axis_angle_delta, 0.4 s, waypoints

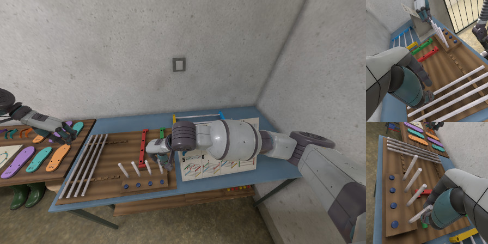R 487 63 149, 1 0 -100, 56 83 0, 0, tips 21 45 153, 25 72 155, 9 54 83. L 618 510 204, -1 0 -100, 0 100 0, 12, tips 21 -42 153, 29 -74 155, 6 -74 154. Base. Head -7 43. Camera 174 -10 689, 72 -9 -69, -12 -99 0

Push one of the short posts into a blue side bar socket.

right position: 0.1 0.0 2.1; thumb: 0.1 0.9 -0.3; index: 0.1 -1.0 -0.3; middle: 0.0 0.1 -0.4
left position: 0.0 0.0 0.0; gripper: 1.2; thumb: 0.0 -0.1 -0.1; index: 0.0 0.0 0.0; middle: 0.0 0.0 -0.1
base: 0.0 0.0 0.0
